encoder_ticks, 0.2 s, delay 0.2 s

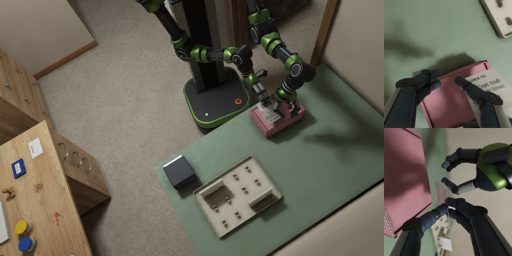R joints -38 16 98 -16 -86 27, 639 91 1025, 94 12 -31, 31 5 95, 0, tips 0 -8 144, 12 4 146, -12 3 146. L joints 0 38 71 38 -104 74, 730 161 996, 32 0 -95, -33 -94 -12, 24, tips 0 21 145, 12 -20 147, -12 -20 147. Torso joints 666. Base. Camera 1245 -246 2189, -47 -2 -88, 33 92 -19
1616,2227,3168,1868,1068,2359,0,0,-8,144,12,4,146,-12,3,146,2053,2486,2857,2483,867,2887,24,0,21,145,12,-20,147,-12,-20,147,666,0,0,2048

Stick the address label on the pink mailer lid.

1559,2291,3063,1847,1092,2422,0,0,18,128,12,-20,132,-12,-18,133,2053,2486,2857,2483,867,2887,24,0,22,146,12,-20,147,-12,-20,147,666,0,0,2048
